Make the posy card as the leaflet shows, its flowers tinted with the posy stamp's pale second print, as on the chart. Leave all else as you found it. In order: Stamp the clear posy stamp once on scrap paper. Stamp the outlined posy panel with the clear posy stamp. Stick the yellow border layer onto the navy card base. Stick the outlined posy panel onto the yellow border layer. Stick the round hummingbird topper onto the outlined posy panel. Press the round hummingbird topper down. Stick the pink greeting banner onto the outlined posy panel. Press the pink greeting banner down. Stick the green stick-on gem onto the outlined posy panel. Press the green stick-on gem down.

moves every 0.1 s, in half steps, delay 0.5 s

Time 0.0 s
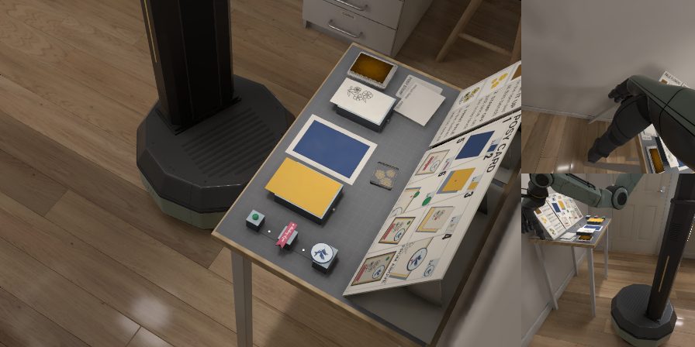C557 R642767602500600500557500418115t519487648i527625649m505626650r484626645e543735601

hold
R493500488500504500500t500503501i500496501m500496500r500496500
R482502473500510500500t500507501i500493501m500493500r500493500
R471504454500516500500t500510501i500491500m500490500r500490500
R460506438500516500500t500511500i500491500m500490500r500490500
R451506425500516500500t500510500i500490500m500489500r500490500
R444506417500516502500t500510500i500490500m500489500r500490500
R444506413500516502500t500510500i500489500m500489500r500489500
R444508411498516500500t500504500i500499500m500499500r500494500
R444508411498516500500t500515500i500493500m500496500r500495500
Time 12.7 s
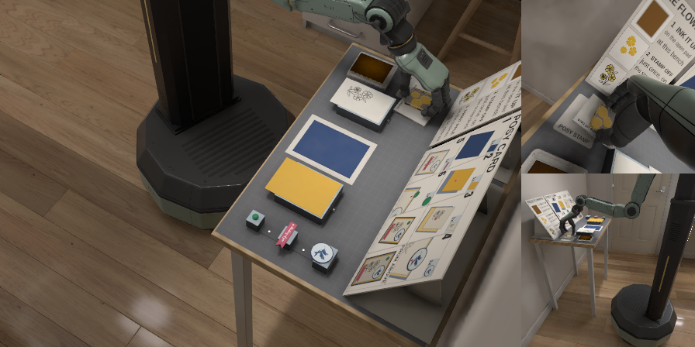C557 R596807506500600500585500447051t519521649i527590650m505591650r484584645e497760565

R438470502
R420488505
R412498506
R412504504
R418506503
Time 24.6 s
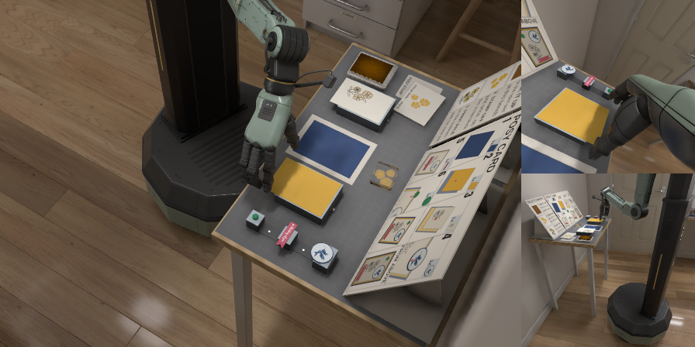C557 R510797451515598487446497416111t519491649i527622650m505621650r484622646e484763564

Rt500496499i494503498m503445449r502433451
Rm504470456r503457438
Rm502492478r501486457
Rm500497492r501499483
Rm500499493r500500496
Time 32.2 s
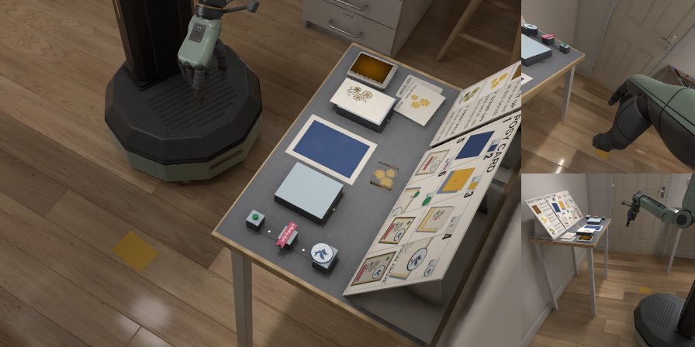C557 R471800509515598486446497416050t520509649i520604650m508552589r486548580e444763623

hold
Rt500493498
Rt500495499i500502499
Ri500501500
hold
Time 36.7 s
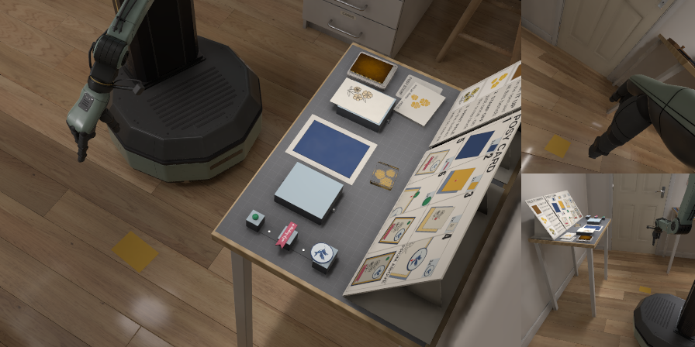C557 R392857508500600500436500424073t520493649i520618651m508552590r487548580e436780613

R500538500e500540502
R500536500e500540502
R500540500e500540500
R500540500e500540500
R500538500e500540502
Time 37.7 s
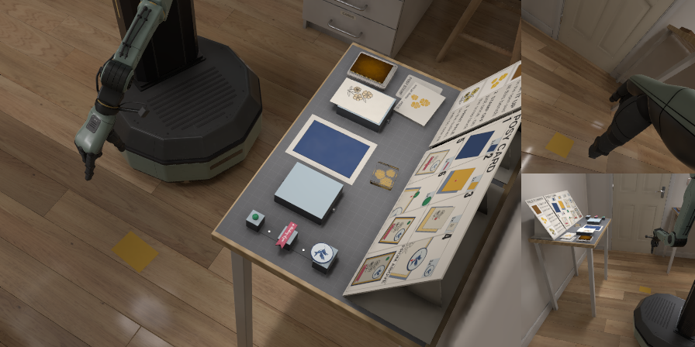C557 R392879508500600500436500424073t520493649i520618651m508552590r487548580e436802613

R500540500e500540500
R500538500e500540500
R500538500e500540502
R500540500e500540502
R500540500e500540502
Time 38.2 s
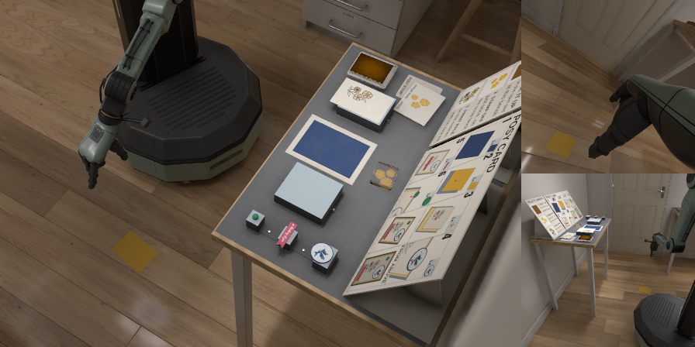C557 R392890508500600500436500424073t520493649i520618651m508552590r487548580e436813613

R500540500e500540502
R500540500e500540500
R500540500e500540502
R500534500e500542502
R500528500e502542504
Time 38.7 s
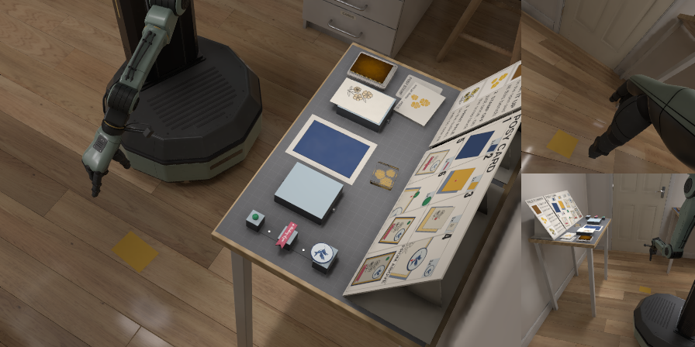C557 R392901508500600500436500423073t520493649i520618651m508552590r487548580e436824613

R500520502e502530502
R500512502e500514502
hold
hold
R500502498
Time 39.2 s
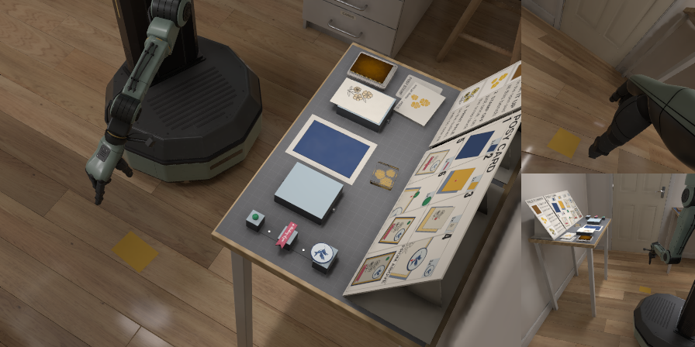C557 R392911508500600500436500424073t520493649i520618651m508552590r487548580e436836613

R500504500
R500510500e500510500
R500518500e500518500
R502524500e500526500
R502530500e500532500
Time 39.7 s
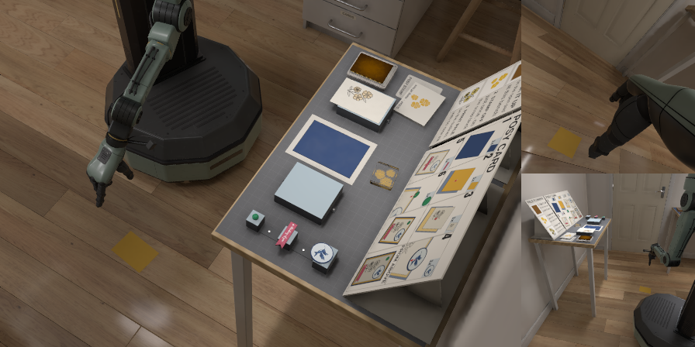C557 R392914508500600500436500424073t520493649i520618651m508552590r487548580e436840614

R500538500e500538500
R500546500e500540500
R500552500e500540498
R500550500e500540498
R500542500e500540500
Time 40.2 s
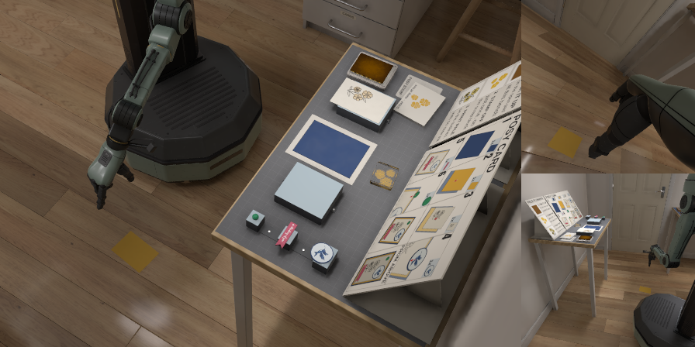C557 R392918508500600500436500424073t520493649i520618651m508552590r487548580e436843613

R500536500e500540502
R500538500e500540502
R500542500e500540500
R500540500e500540500
R500540500e500540500
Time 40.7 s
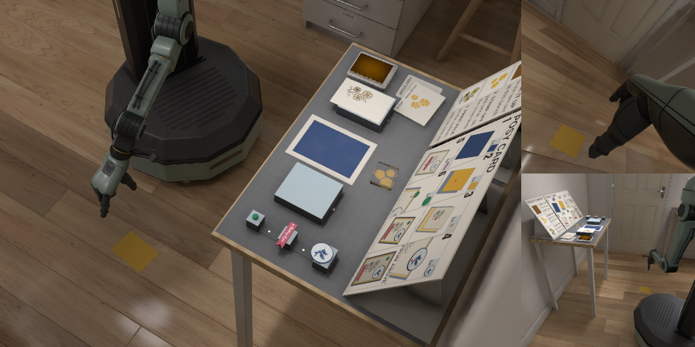C557 R392931508500600500436500424073t520493649i520618651m508552590r487548580e436854613

R500538500e500540500
R500538500e500540502
R500540500e500540500
R500542502e500540500
R500540500e500540500
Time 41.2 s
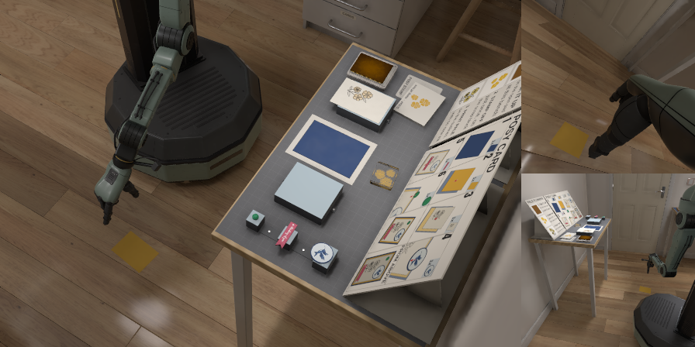C557 R392941508500600500436500424073t520493649i520618651m508552590r487548580e436865613

R500538500e500540500
R500540500e500540500
R500540500e500540500
R500538500e500540500
R500538500e500540500
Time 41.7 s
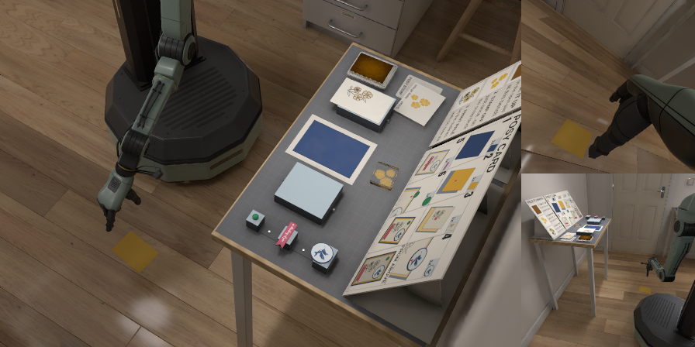C557 R392953508500600500436500424073t520493649i520618651m508552590r487548580e436876613

R500538500e500540500
R500540500e500540500
R500540500e500540500
R500538500e500540500
R500540500e500540500
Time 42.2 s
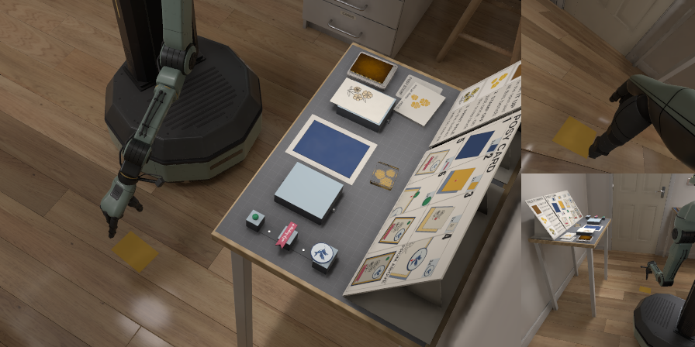C557 R392964508500600500436500424073t520493649i520618651m508552590r487548580e436887613

R500542500e500540500
R500540500e500540500
R500536500e500540502
R500540500e500540500
R500540500e500540500
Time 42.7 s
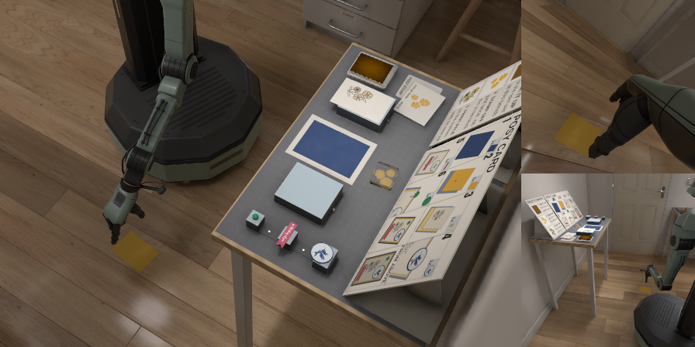C557 R392975508500600500436500424073t520493649i520618651m508552590r487548580e436898613

R500534500e500540502
R500524500e502538504
R500516500e500526502
R500510500e500512500
R500504500
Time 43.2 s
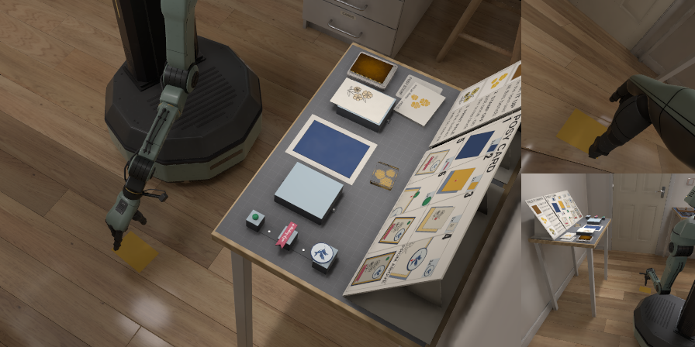C557 R392986508500600500436500424073t520493649i520618651m508552590r487548580e436909613

hold
hold
R500510500t500502500i500500499
R500520500t500506500i500497500
R498528502t500509499i500494499
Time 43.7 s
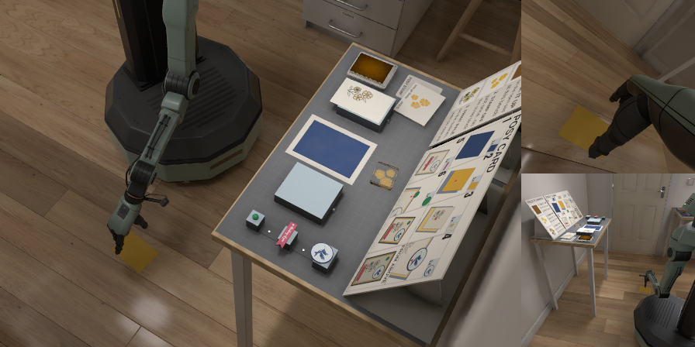C557 R392992508500600500436500424073t520493649i520618651m508552590r487548580e436917613

R498534502t500510499i500496498
R498538502t500503500
R496540502t500503500i500501499
R496540502i500498500
R498538502t500505500i500495500m500500499r500500499
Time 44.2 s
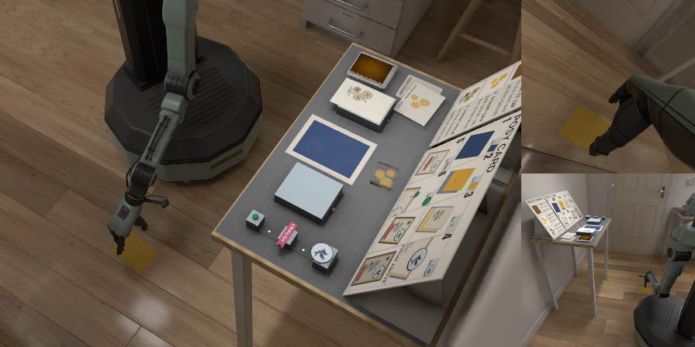C557 R392995508500600500436500423066t520497649i520612652m508552590r487548580e436917613

R498532502t499500500i500498500
R498526500
R498520500
R500516500
hold
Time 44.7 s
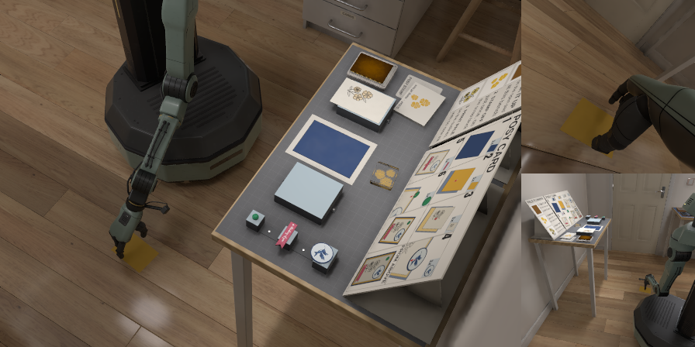C557 R391999508500600500436500423056t520505649i520609650m508552590r487548580e435917610

R500502500
R500500502500498502500
hold
R500500500500500500500
hold
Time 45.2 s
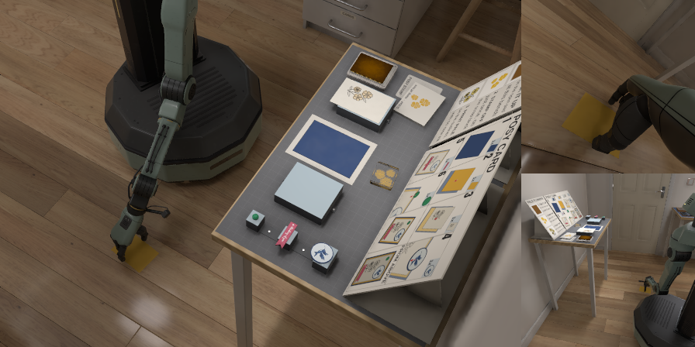C557 R391999509500600500436500424056t519505649i520607650m508552589r487548579e434916607

R500508500
R500514500
R500514500
R500512500
hold
R500502500
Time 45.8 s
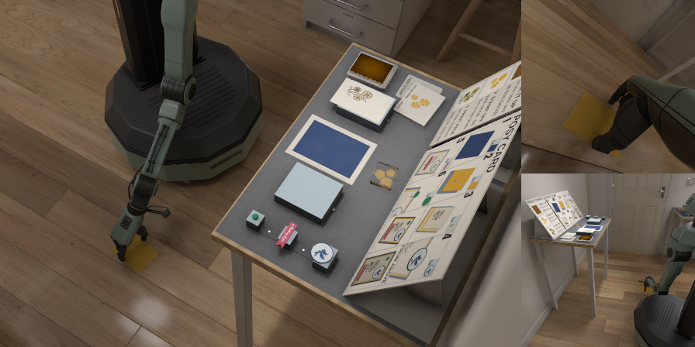C557 R391999509500600500436500423056t519505649i520607650m508552589r487548579e434916607

hold
hold
hold
R500502500
hold
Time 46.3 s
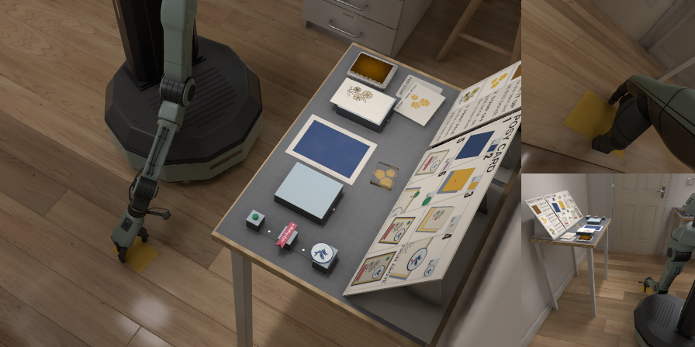C557 R391999509500600500436500423056t519505649i520607650m508552589r487548579e433915605

hold
hold
R500502500
hold
hold
Ri499500500
hold
Rt501501500
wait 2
Rt500503500i500496500
Rt500506500i500493497
Rt500509495i500489491
Rt501512488
Rt502510490i501499499
Rt501503502i501496499m500500499r500500499
Rt499498503i500499497m500500501r500500501
Rt500501495i501497493m500500501r500500501
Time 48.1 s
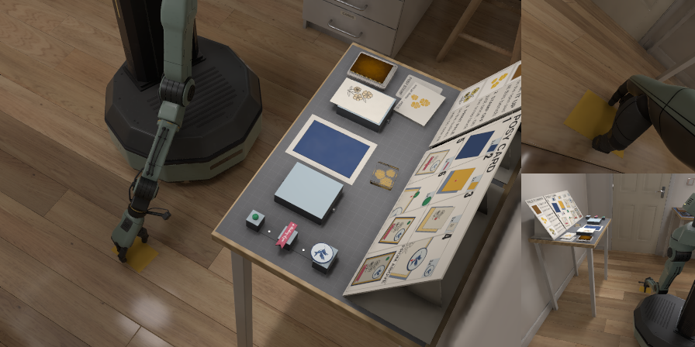C557 R391999509500600500436500423051t519506648i519601648m508552589r487548579e433915605

Rt500503494i500501502m500500499r499500500
Rt500507494i500497502m500500496r500500496
Rt500500498i500500499m500500501r501500500
R500502500t499500500i500498496m500500501r501500500
Rt500501501i501497497m500500497r500501498
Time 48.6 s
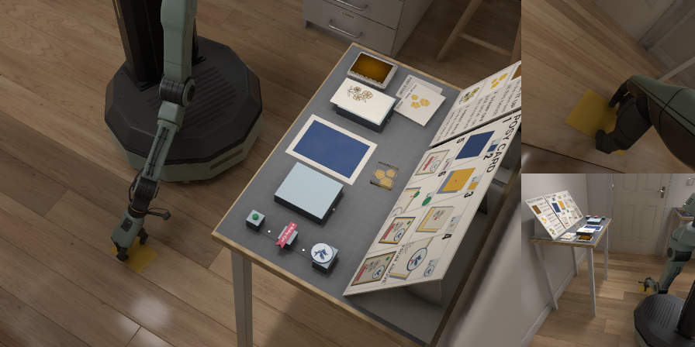C557 R391999509500600500436500423037t520517643i520594640m508552589r487548580e433915605

Rt500498499i500501498m500500501r499500501
Rt500499500i500501500m500500501
R500502500t500497499i500503499m500500503
Rt500499499i500501499r500500501
hold
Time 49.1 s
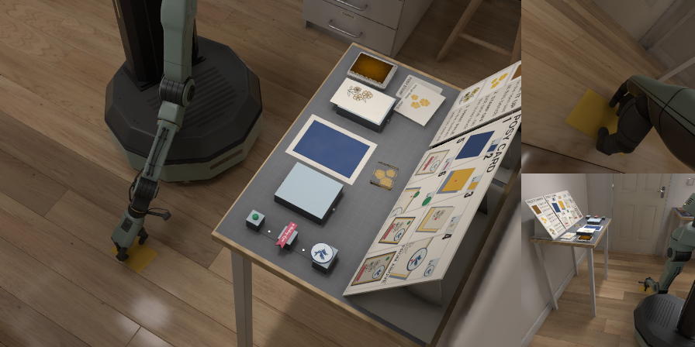C557 R391999509500600500436500423032t520521636i520592638m508552589r487548579e433915605

hold
hold
R500502500
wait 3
R498492498t499496506i499504506
R496484494t499493511i499507512
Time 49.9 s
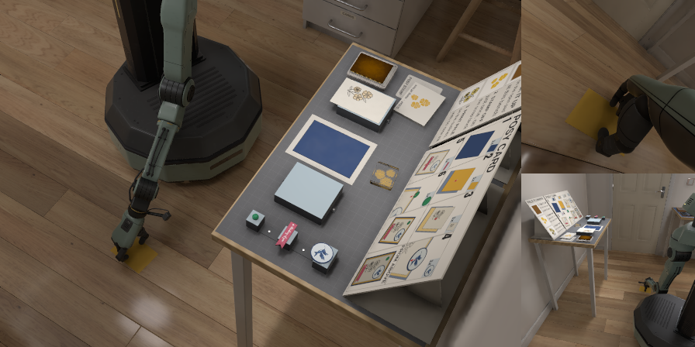C557 R391999509500600500436500423034t520519635i521593636m508552590r486548580e433915604

R498488496t499492512i499508512
Rt500494507i500503506
Rt501497503i500503502
Rt501498501
hold
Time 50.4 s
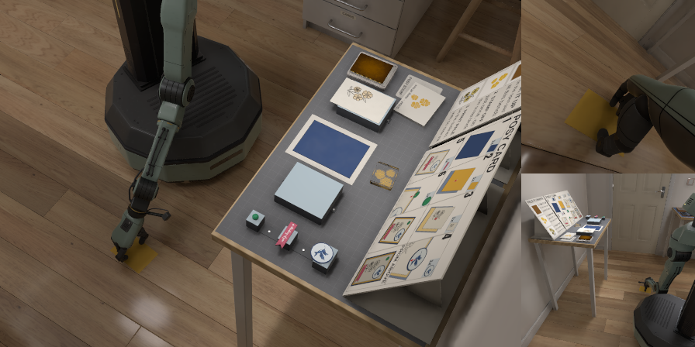C557 R391999508500600500436500423038t520517638i520596640m508552590r486548580e433915604

Rt499499500
hold
hold
hold
hold
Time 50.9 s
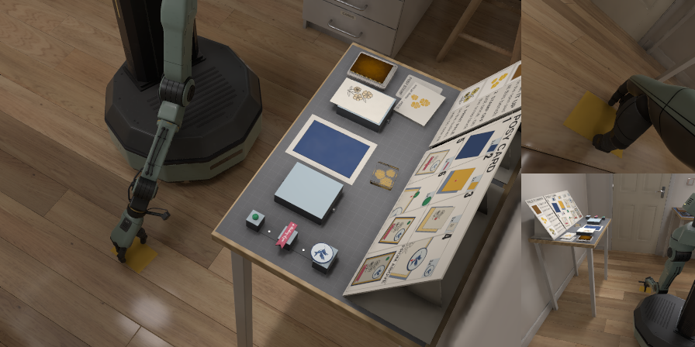C557 R390999508500600500436500423050t520509648i519604650m508552590r486548580e433915605

hold
hold
hold
Rt500498500i500501500
Rt500497500i500502500
Ri500502500
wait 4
R500504500
R500506500
R500506500
R500506500
hold
R500504500
Ri501501500
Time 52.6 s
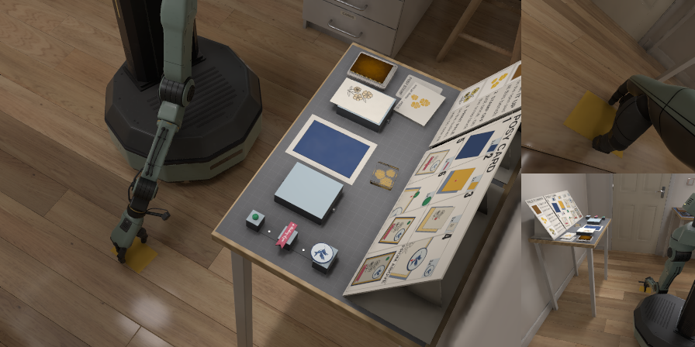C557 R391999508500600500436500423054t519506648i519606650m508552590r486548580e433915605

hold
Rt501501501i501502501
hold
R500506502t500505500i500496499
Rt500503500i500498500
Ri500496499
Rt500505500i500496497
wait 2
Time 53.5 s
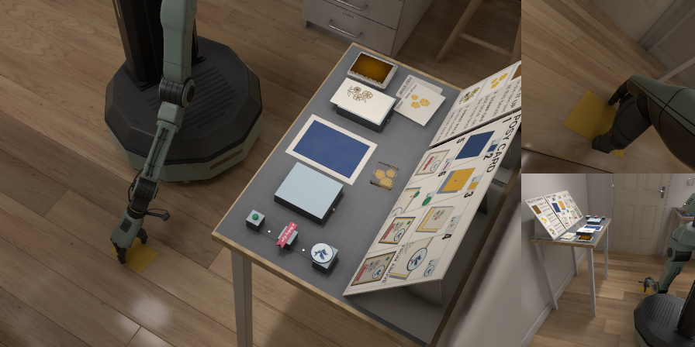C557 R390999508499600500436499423054t519505649i519605650m508552590r486548580e432915604

Rt500505499i500499501
hold
Rt500506498i500498500
Rt501507501i501494499m500500499r500500499
Rt501509501i501491498m500500496r500500497
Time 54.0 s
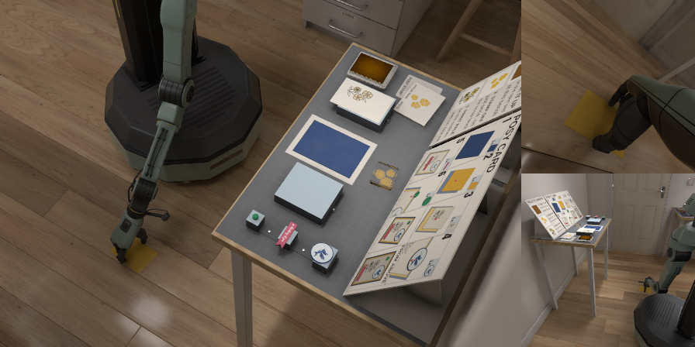C557 R390999508500600500436500423052t519506649i519601647m508552590r486548580e432915604

R500504500i501490497r500500496
Ri501496500m500500496r500500496
R500506500498500500500t501502498i499507501m500500503r500500503
Rt501503496
Rt502504496
Rt501503497i499505501
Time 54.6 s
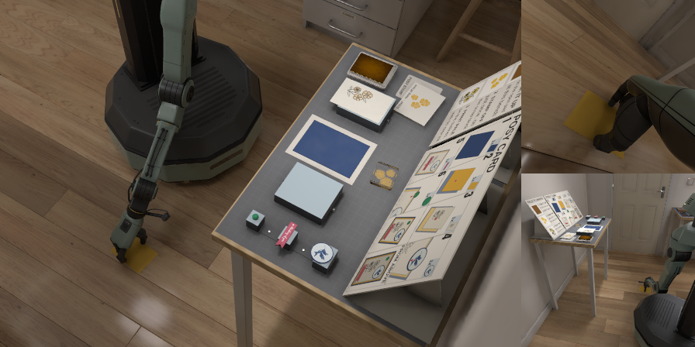C557 R390999508500600500436500423046t519509648i520597647m508552588r486548579e432915604

R500500500t497502499i500505500
Rt497501501i500505501
Rt497499502
Rt501499501i500501500
hold
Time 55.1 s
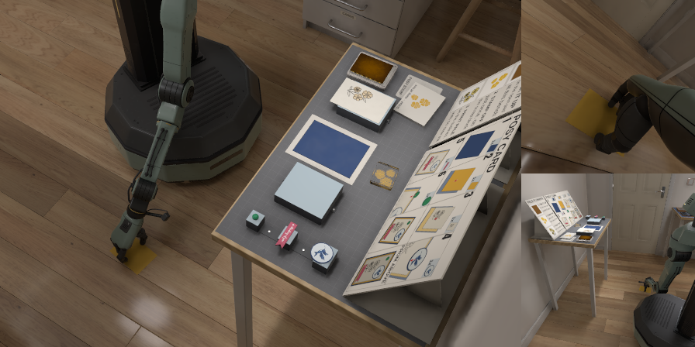C557 R391999508500600500436500423043t520512645i520597646m508552589r486548580e432915604

Ri500499500
R500502500i500499500
R500506502t500501500
R500508502502498500500t501500500i500499500
Ri500499500
Rt500499500i500499500
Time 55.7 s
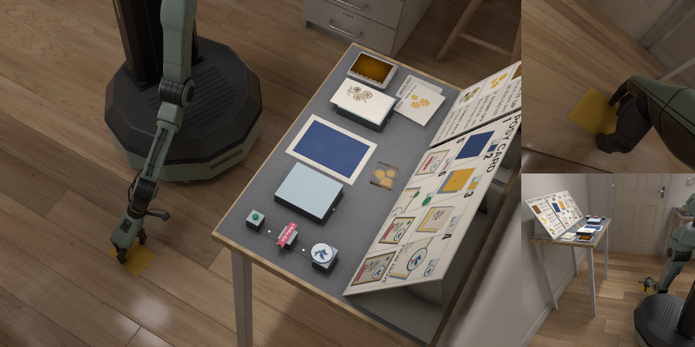C557 R390999508500600500436500423045t518513645i519601647m508552589r486548580e432915604

Ri501499500
Ri501498500
R500500504t501497503i501502504
R502490504t501493504i501506505
R502488498506502504500t502493503i501507504
R497492490511502511500t501496501i500505501
R497496486515502517500t499499500i499501499
